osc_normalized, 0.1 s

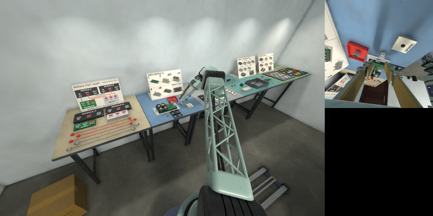R 889 -432 930, -4 71 -71, -99 -13 -8, 46. Camera 58 175 1594, 72 -32 -62, -41 -91 0

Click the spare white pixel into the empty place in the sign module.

[-0.006, -0.005, -0.018, 0.026, 0.026, -0.030, 0.48]
